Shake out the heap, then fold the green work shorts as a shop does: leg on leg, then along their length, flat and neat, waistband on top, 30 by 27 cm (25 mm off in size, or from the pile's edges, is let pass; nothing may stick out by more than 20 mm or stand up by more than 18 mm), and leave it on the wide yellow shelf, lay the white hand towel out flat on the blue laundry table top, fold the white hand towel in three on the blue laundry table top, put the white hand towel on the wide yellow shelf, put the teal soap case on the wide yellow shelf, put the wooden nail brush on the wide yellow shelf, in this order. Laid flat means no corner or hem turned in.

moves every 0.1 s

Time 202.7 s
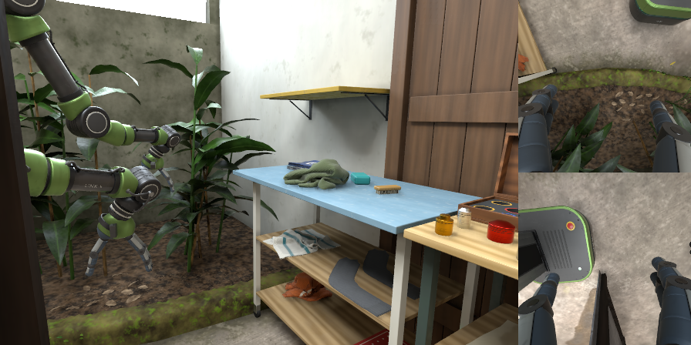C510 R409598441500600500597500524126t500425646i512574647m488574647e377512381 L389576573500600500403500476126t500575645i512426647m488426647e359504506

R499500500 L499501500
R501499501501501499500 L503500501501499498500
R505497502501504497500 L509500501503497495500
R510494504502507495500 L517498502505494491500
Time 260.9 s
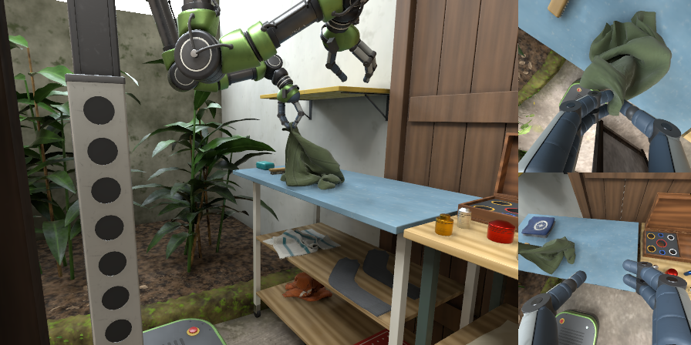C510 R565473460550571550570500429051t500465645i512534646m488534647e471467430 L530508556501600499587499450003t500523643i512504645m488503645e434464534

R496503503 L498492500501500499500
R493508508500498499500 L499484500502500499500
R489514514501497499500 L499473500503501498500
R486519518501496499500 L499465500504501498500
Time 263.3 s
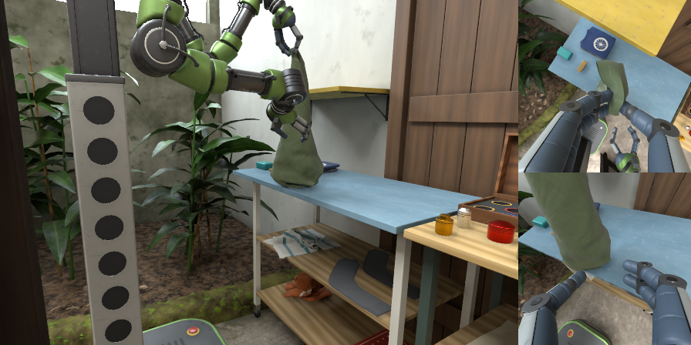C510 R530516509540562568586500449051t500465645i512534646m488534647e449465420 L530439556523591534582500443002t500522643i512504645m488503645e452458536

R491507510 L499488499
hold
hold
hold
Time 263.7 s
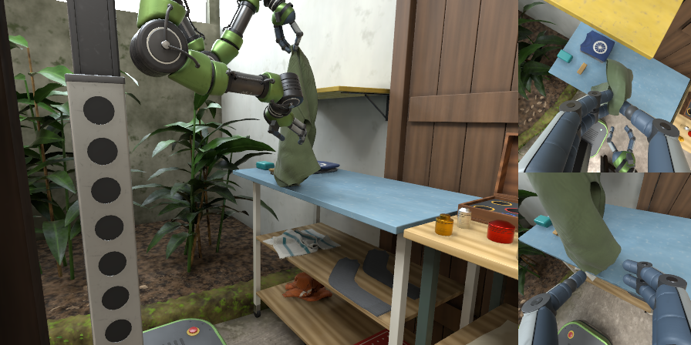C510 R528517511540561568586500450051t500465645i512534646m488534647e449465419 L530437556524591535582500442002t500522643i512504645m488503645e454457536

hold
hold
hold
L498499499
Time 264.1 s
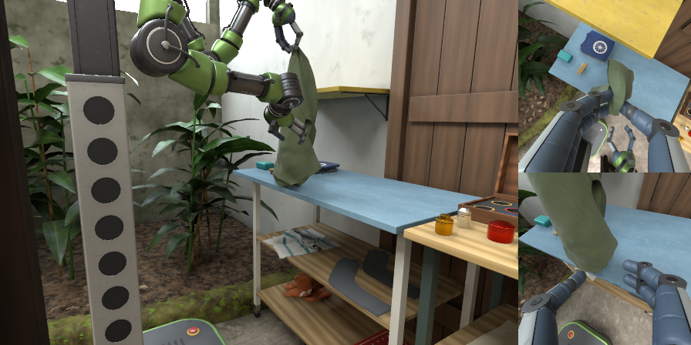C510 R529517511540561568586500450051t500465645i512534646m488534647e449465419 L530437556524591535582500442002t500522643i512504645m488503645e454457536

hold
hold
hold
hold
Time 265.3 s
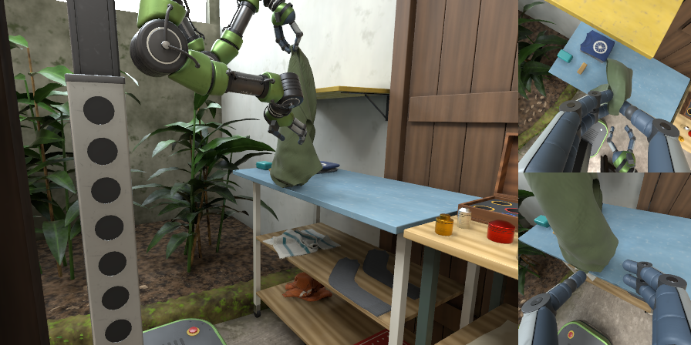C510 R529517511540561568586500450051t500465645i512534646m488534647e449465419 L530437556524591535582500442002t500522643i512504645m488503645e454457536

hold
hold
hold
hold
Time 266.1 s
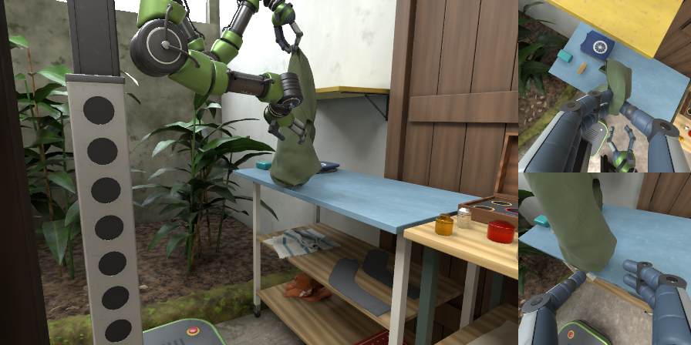C510 R529517511540561568586500450051t500465645i512534646m488534647e449465419 L530437556524591535582500442002t500522643i512504645m488503645e454457536

hold
hold
hold
hold
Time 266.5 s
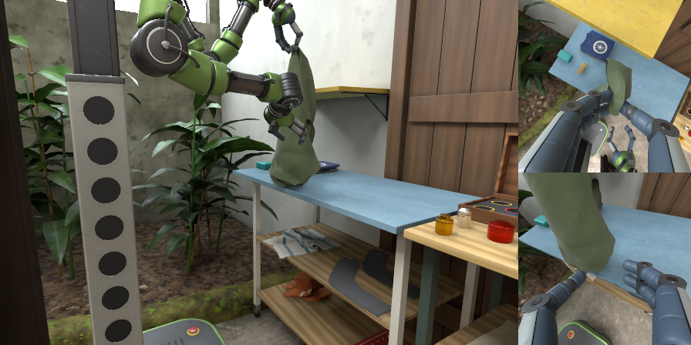C510 R529517511540561568586500450051t500465645i512534646m488534647e449465419 L530437556524591535582500442002t500522643i512504645m488503645e454457536

hold
hold
hold
hold
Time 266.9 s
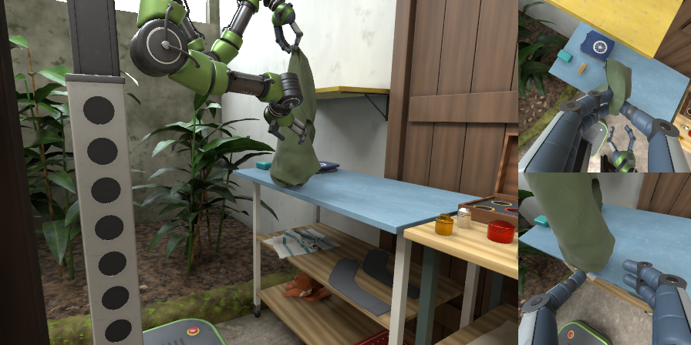C510 R529517511540561568586500450051t500465645i512534646m488534647e449465419 L530437556524591535582500442002t500522643i512504645m488503645e454457536

hold
hold
hold
hold
hold
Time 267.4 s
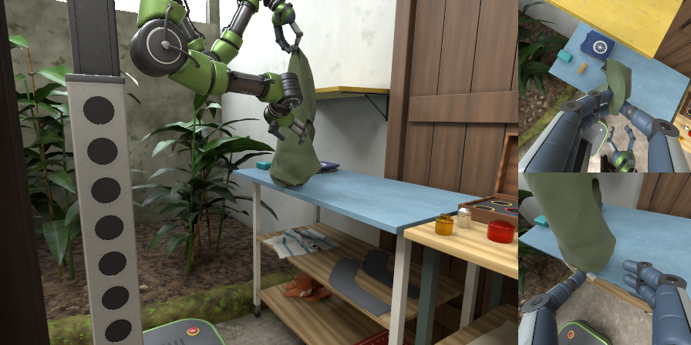C510 R529517511540561568586500450051t500465645i512534646m488534647e449465419 L530437556524591535582500442002t500522643i512504645m488503645e454457536

hold
hold
hold
hold
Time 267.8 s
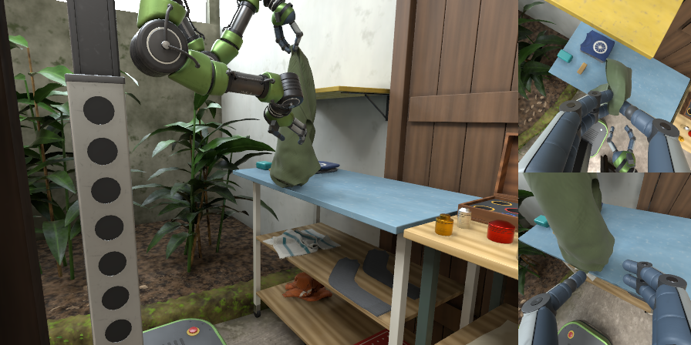C510 R529517511540561568586500450051t500465645i512534646m488534647e449465419 L530437556524591535582500442002t500522643i512504645m488503645e454457536

hold
hold
hold
hold
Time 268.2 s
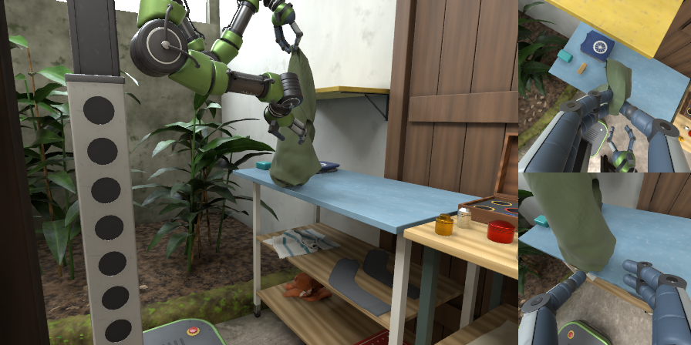C510 R529517511540561568586500450051t500465645i512534646m488534647e449465419 L530437556524591535582500442002t500522643i512504645m488503645e454457536

hold
hold
hold
hold
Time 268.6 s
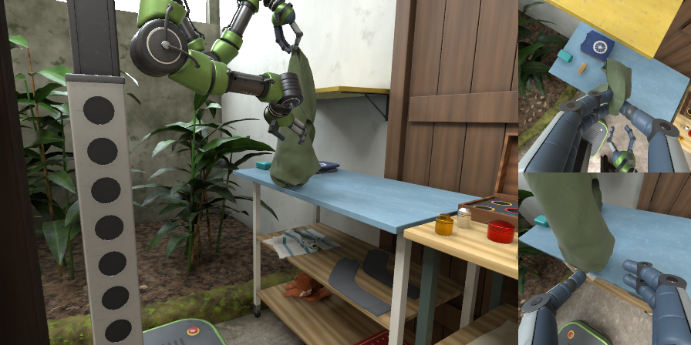C510 R529517511540561568586500450051t500465645i512534646m488534647e449465419 L530437556524591535582500442002t500522643i512504645m488503645e454457536

hold
hold
hold
hold
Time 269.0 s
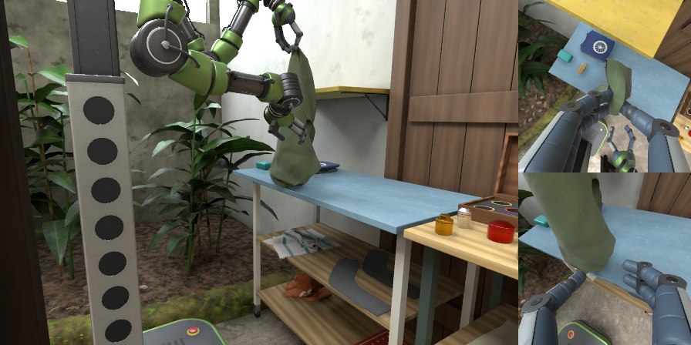C510 R529517511540561568586500450051t500465645i512534646m488534647e449465419 L530437556524591535582500442002t500522643i512504645m488503645e454457536

hold
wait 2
B496500500
B484500500
B469500500
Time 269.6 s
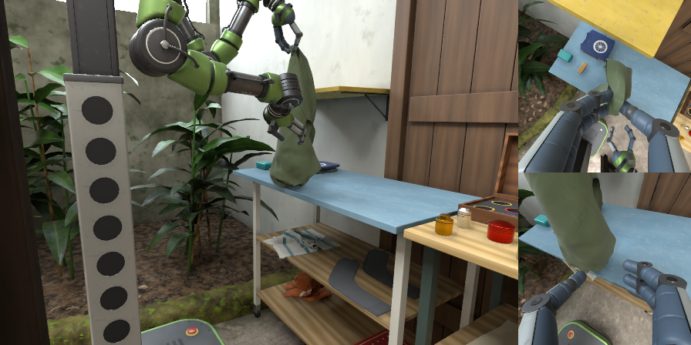C510 R527517510540562568586500450051t500465645i512534646m488534647e447465418 L529438556524591535582500442002t500522643i512504645m488503645e451457534

B455500500
B447500499
B445500499
B451500499
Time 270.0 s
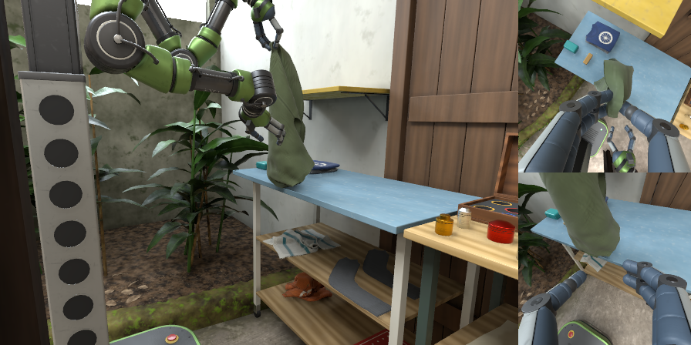C510 R507516498540561568586500450051t500465645i512534646m488534647e428465407 L508436543525590535582500442002t500522643i512504645m488503645e433457523

B463500500
B479500500
hold
hold
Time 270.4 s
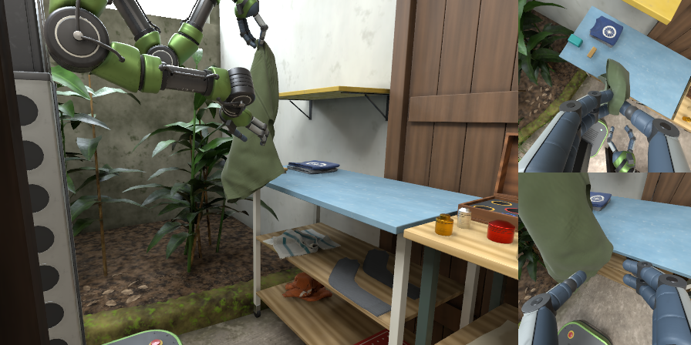C510 R498516492540561568586500449051t500465645i512534646m488534647e420465402 L499436538525590535582500442002t500522643i512504645m488503645e424457518

hold
hold
hold
hold
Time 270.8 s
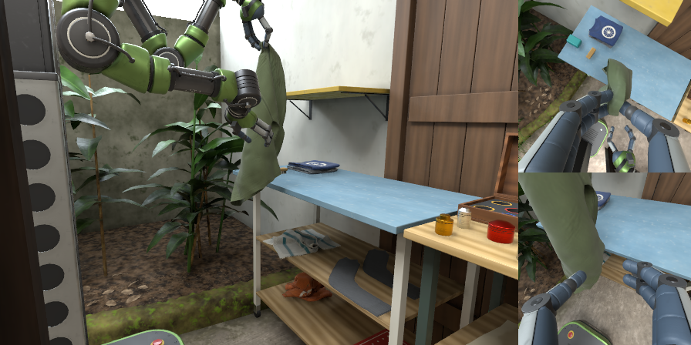C510 R500517494540562568586500450051t500465645i512534646m488534647e420465402 L501437539524591535582500442002t500522643i512504645m488503645e425457518

hold
hold
L502500502
hold
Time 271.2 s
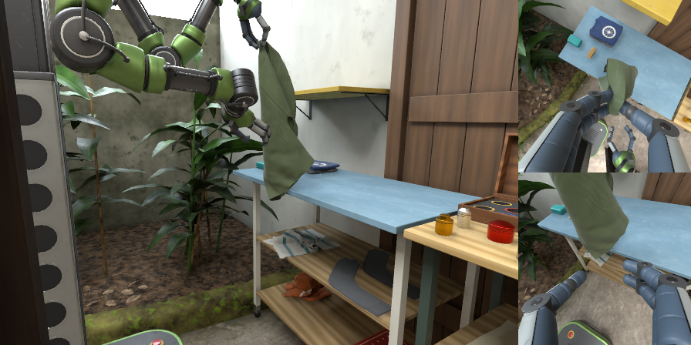C510 R499517493540561568586500450051t500465645i512534646m488534647e420465402 L500437539524591535582500442002t500522643i512504645m488503645e424457518

hold
hold
hold
hold
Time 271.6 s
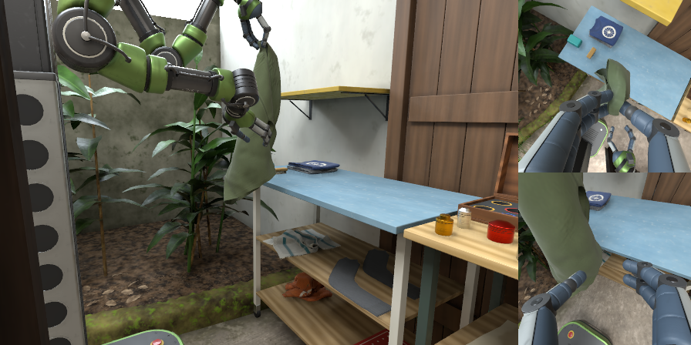C510 R499517493540561568586500450051t500465645i512534646m488534647e420465402 L500437539524591535582500442002t500522643i512504645m488503645e424457518

hold
hold
hold
R500499499 L499503500501503499500
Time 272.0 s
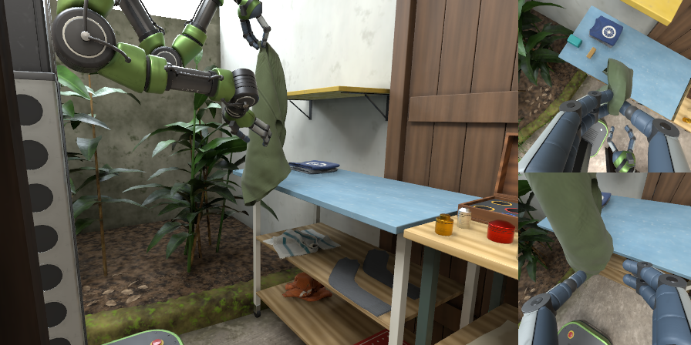C510 R499517493540561568586500450051t500465645i512534646m488534647e420465402 L501437539524591535582500442002t500522643i512504645m488503645e424457518

R501499496 L498507500502507499500
R502498493501499499500 L496513500503512499500
R503498492502498499500 L496516501504516499500
R503499491 L496519501505518499500
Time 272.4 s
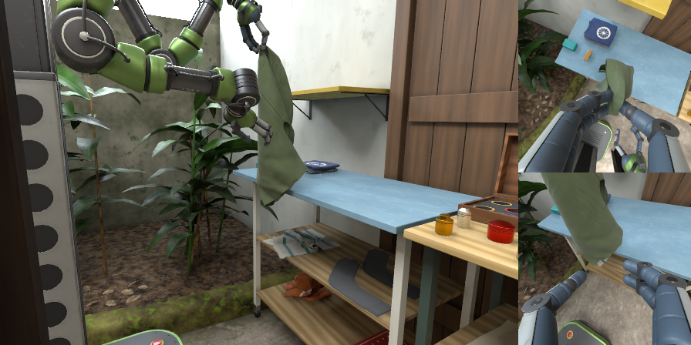C510 R500517492540560569587500450051t500465645i512534646m488534647e420465403 L500441539529589534574502433002t500522643i512504645m488503645e420459518

R504498491501498499500 L497519501505519499500
R504498491501498499500 L497518502505518499500
R505498491501498499500 L497517501504519499500
R504498490502498500500 L497516501504519499500
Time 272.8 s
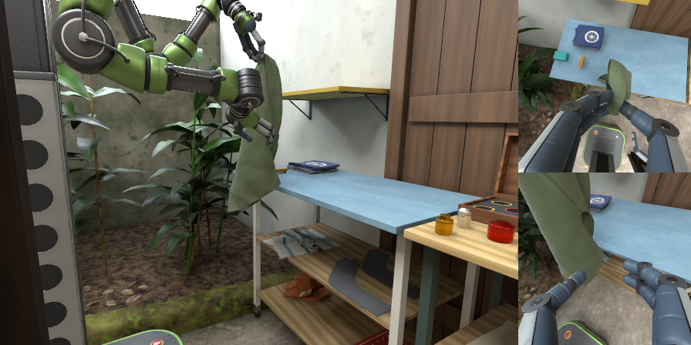C510 R502516489539559571588500452051t500465645i512534646m488534647e420465404 L500447540536587533559505420002t500522643i512504645m488503645e413462518

R504498490 L497515501505519499500
R504498490501498499500 L497514501505518499500
R504498491501498499500 L497513501506518499500
R504498492501498499500 L497511500508517498500
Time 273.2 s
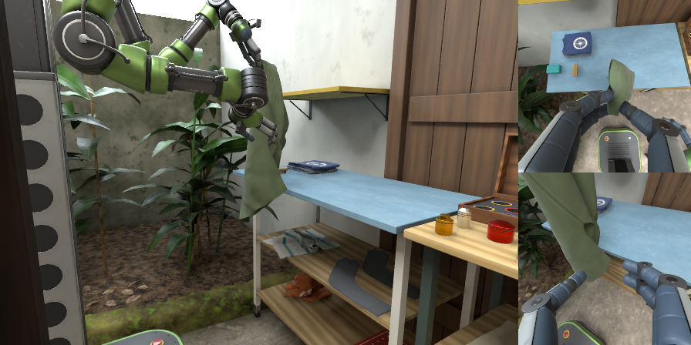C510 R504516485537558573589500455051t500465645i512534646m488534647e420465406 L499453540545585528537511408001t500522643i512504645m488503645e409463518

R504498493502499499500 L498509500511515497500
R504498493502499499500 L498508500512514497500
R503498493502499499500 L497508500513514497500
R503498493502498499500 L497508500513514497500
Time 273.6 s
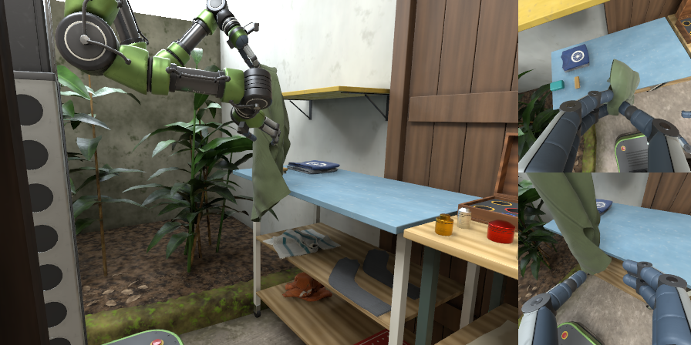C510 R505515483536556575590500456051t500465645i512534646m488534647e420466407 L499457541553579530520523405001t500522643i512504645m488503645e405464517

R504498493 L497509500513514496500
R504498493502499499500 L498508500513515496500
R504498493501499499500 L497507500513515496500
R504498493502498499500 L497506500513514497500
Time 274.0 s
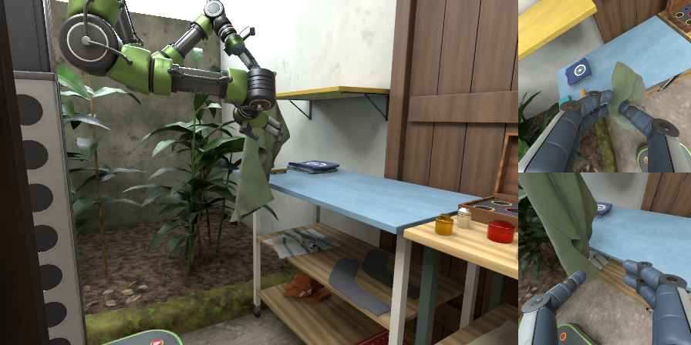C510 R507514481536554577591500458051t500465645i512534646m488534647e421466409 L499460541562571532505537407001t500522643i512504645m488503645e399466515

R504497493 L497506500512514497500
R504497493502499499500 L498505500512514497500
R504497494502499499500 L498505501512514496500
R504498494502498499500 L497504501513514496500
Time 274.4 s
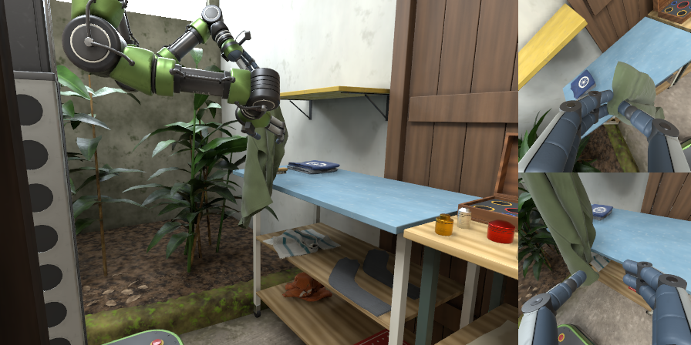C510 R509514478535551578591500459051t500465645i512534646m488534647e423466410 L499462541570564531491551414001t500521643i512504645m488503645e395466513

R504497494 L497502501513514496500
R504497494502498499500 L497501500514513496500
R504497493503499499500 L498499501514513496500
R505497493503499498500 L498498501514512496500
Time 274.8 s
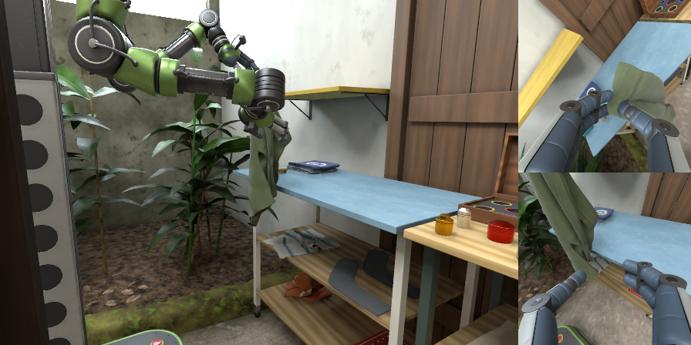C510 R510513477534549580592500461051t500465645i512534646m488534647e425466411 L499463542578556529480565427001t500521643i512504645m488503645e391467512

R506496493503499498500 L498497502514512495500
R507496494504498498500 L498495503515511495500
R507496494504498499500 L499494504515511495500
R507496494504498499500 L499493504515511495500
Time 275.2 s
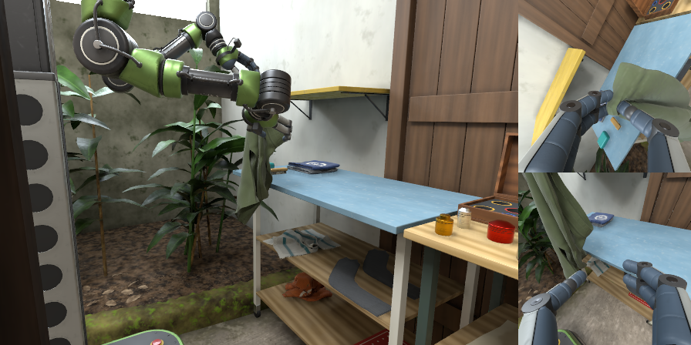C510 R513512474533545583593500463051t500465645i512534646m488534647e427467412 L499462543585546526475578443001t500521643i512504645m488503645e388467511

R507495495504499498500 L500492504515511495500
R507495495504499498500 L500492504515511495500
R506495496504499498500 L499491504515511495500
R506496496504498499500 L499490504515511494500
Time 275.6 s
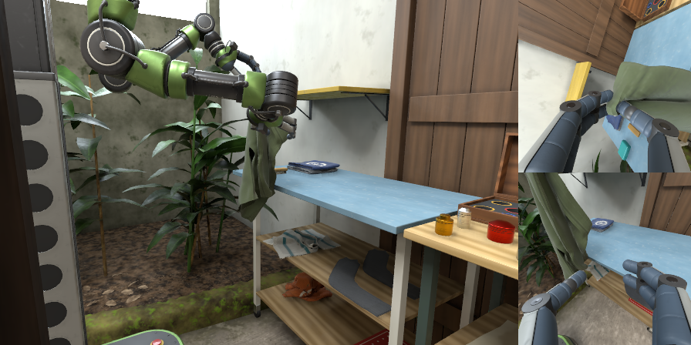C510 R516510473532540586594500465051t500465645i512534646m488534647e430467413 L499459544591537521473588461001t500521643i512504645m488503645e385467510

R506496497504498499500 L500488504515511494500
R508495497505499498500 L500483504515510492500
R508495497506500497500 L501478505515509490500
R508495498507500497500 L501473505514508489500
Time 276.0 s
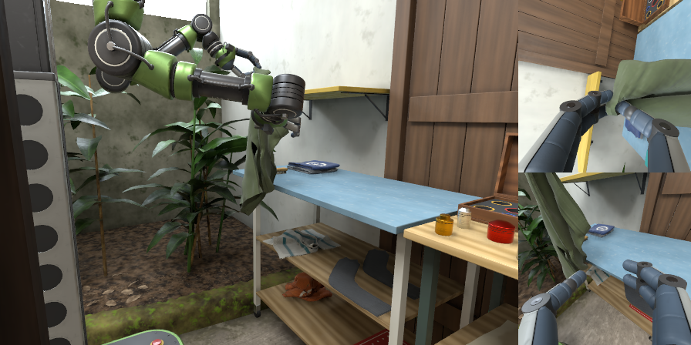C510 R519509472532534588594500466051t500465645i512534646m488534647e434467413 L500453546596525515478596481000t500521643i512504645m488503645e383467509

R508495498506500497500 L501470504514507489500
R507496499506500498500 L501471503512506491500
R504497500 L501476503509505493500
R502498501503500499500 L500484501505503496500
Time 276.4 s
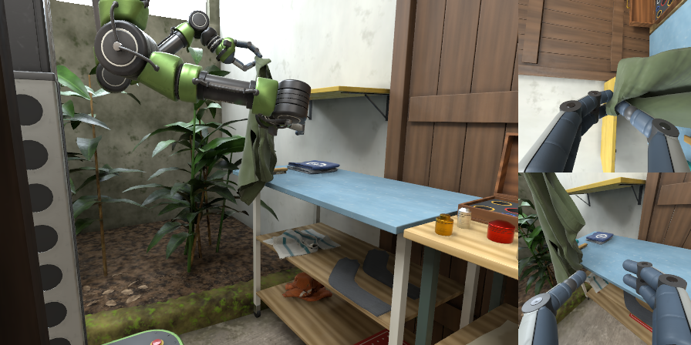C510 R521507472533527591594500466051t500465645i512534646m488534647e437467413 L501444547599512510488599497000t500521643i512504645m488503645e384467509

hold
hold
L498499500500500499500
hold
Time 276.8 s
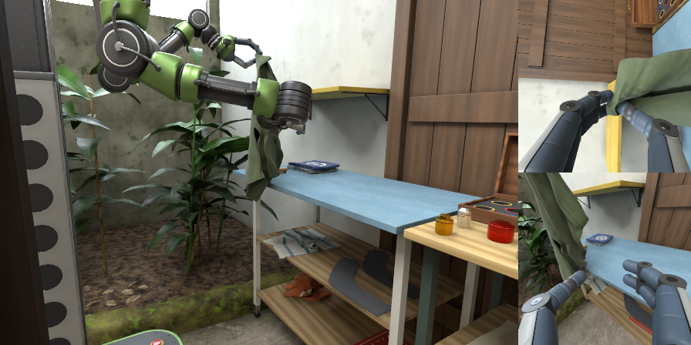C510 R522507472533525591594500466051t500465645i512534646m488534647e437467413 L501442547599511509489599499000t500521643i512504645m488503645e384467509

hold
hold
hold
hold
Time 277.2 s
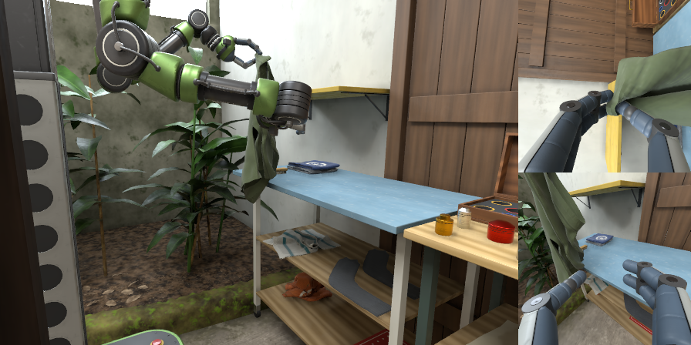C510 R522507472533526591594500466051t500465645i512534646m488534647e437467413 L501442547599510509490599499000t500521643i512504645m488503645e384467509

hold
hold
hold
hold
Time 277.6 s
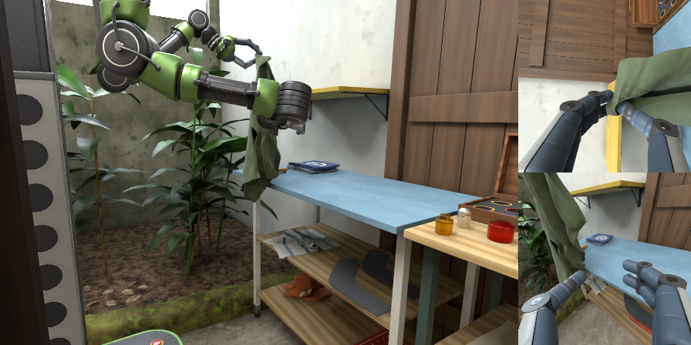C510 R522507472533526591594500466051t500465645i512534646m488534647e437467413 L501442547599510509490599499000t500521643i512504645m488503645e384467509

hold
hold
hold
hold
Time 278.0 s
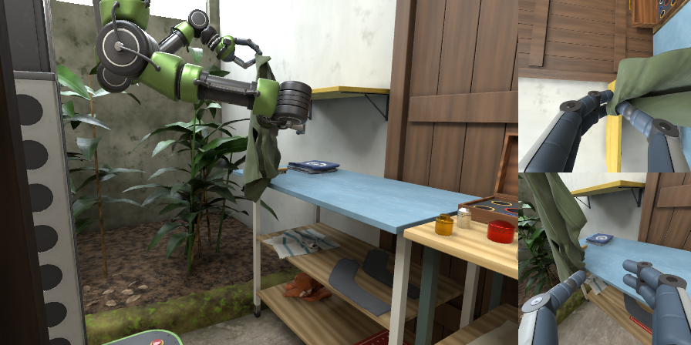C510 R522507472533526591594500466051t500465645i512534646m488534647e437467413 L501442547599510509490599499000t500521643i512504645m488503645e384467509

hold
hold
hold
hold
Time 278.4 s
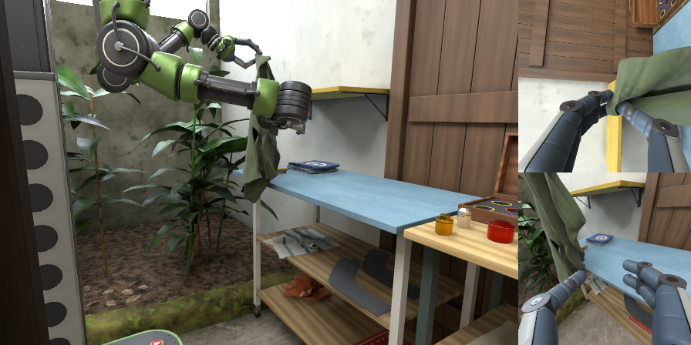C510 R522507472533526591594500466051t500465645i512534646m488534647e437467413 L501442547599510509490599499000t500521643i512504645m488503645e384467509

hold
hold
hold
hold
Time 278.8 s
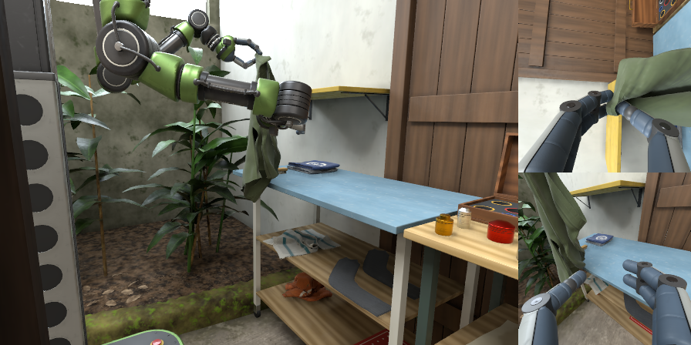C510 R522507472533526591594500466051t500465645i512534646m488534647e437467413 L501442547599510509490599499000t500521643i512504645m488503645e384467509

hold
hold
hold
hold
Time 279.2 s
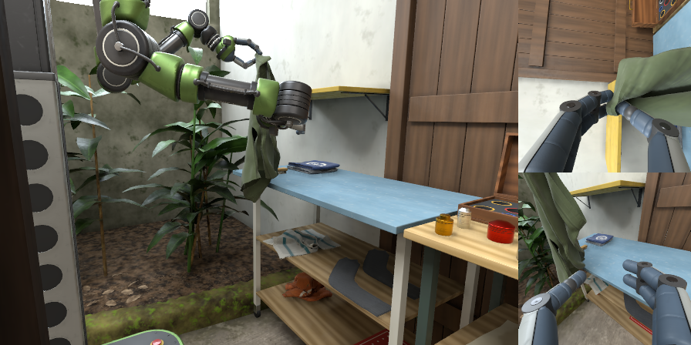C510 R522507472533526591594500466051t500465645i512534646m488534647e437467413 L501442547599510509490599499000t500521643i512504645m488503645e384467509

hold
hold
hold
hold
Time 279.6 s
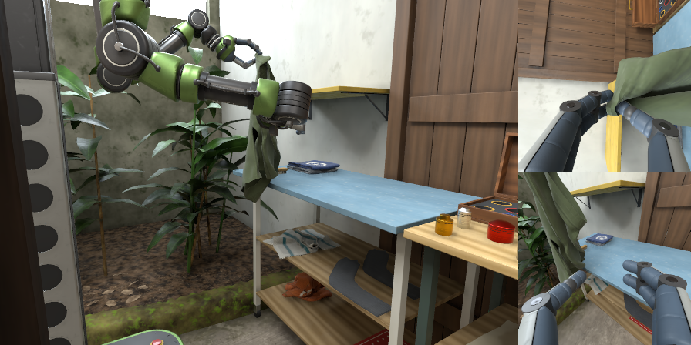C510 R522507472533526591594500466051t500465645i512534646m488534647e437467413 L501442547599510509490599499000t500521643i512504645m488503645e384467509

hold
hold
hold
hold
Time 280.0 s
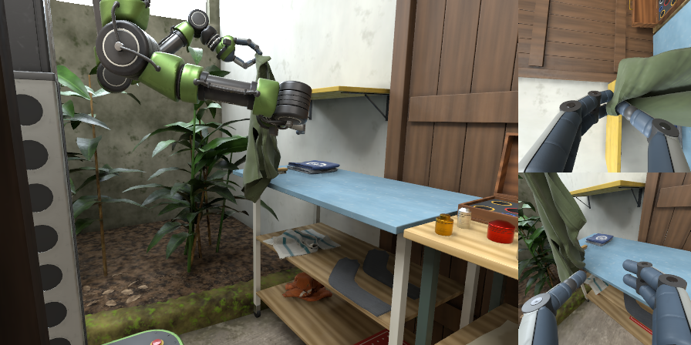C510 R522507472533526591594500466051t500465645i512534646m488534647e437467413 L501442547599510509490599499000t500521643i512504645m488503645e384467509

hold
hold
hold
hold
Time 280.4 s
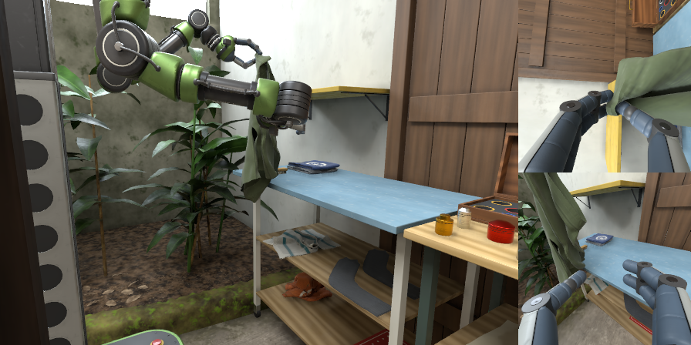C510 R522507472533526591594500466051t500465645i512534646m488534647e437467413 L501442547599510509490599499000t500521643i512504645m488503645e384467509

hold
L499498499503502499500
R497500500501500500500 L498498499505504498500
R496500500502499499500 L497498499508506497500
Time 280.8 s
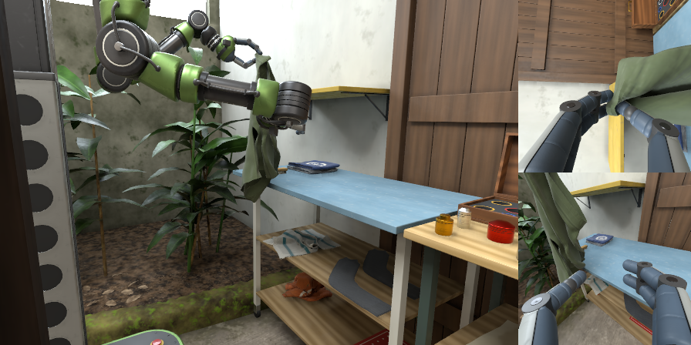C510 R521507472533525591594500466051t500465645i512534646m488534647e437467413 L501442547599509506491600503000t500521643i512504645m488503645e384467509

R495500500503499499500 L496497499510508497500
R495499500504499499500 L496497499512509496500
R495499500504499499500 L496497499513510496500
R495500500504499499500 L496497499513510496500
